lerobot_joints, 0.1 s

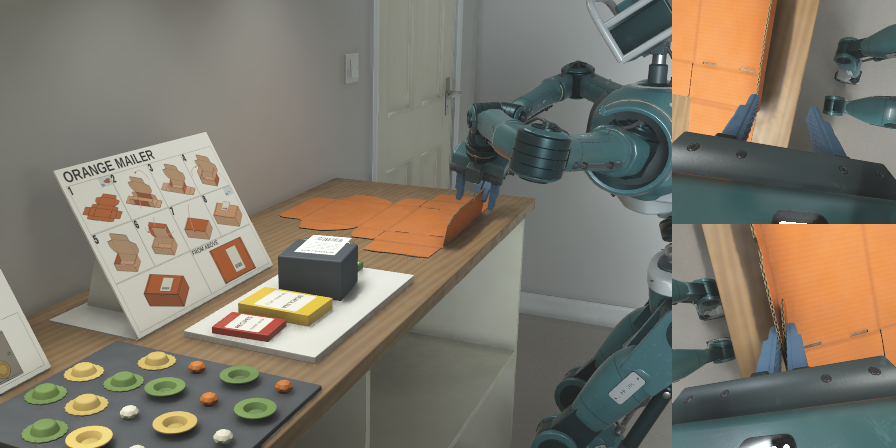R joints 106 48 -110 122 -90 50 -18, 414 -86 57, 19 42 -89, 98 -1 21, 8. L joints 111 73 -102 135 -77 64 -32, 351 178 116, 19 -43 -88, -98 1 -21, 60. Torso joints 357. Base. Camera -134 1888 548, 41 -87 -27, -90 -43 0
{"right_j1.pos": 105.8, "right_j2.pos": 47.7, "right_j3.pos": -110.3, "right_j4.pos": 122.4, "right_j5.pos": -89.6, "right_j6.pos": 50.2, "right_j7.pos": -18.0, "right_grip.pos": 7, "left_j1.pos": 111.4, "left_j2.pos": 73.4, "left_j3.pos": -102.1, "left_j4.pos": 135.3, "left_j5.pos": -77.4, "left_j6.pos": 63.9, "left_j7.pos": -32.2, "left_grip.pos": 54, "t1.pos": 357.3, "forward.pos": 0.0, "left.pos": 0.0, "turn_left.pos": 0.0}

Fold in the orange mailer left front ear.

{"right_j1.pos": 105.8, "right_j2.pos": 47.6, "right_j3.pos": -110.3, "right_j4.pos": 122.3, "right_j5.pos": -89.4, "right_j6.pos": 50.3, "right_j7.pos": -18.2, "right_grip.pos": 0, "left_j1.pos": 110.2, "left_j2.pos": 73.3, "left_j3.pos": -102.8, "left_j4.pos": 135.5, "left_j5.pos": -79.1, "left_j6.pos": 62.9, "left_j7.pos": -31.8, "left_grip.pos": 54, "t1.pos": 357.2, "forward.pos": -0.1, "left.pos": 0.0, "turn_left.pos": 0.0}
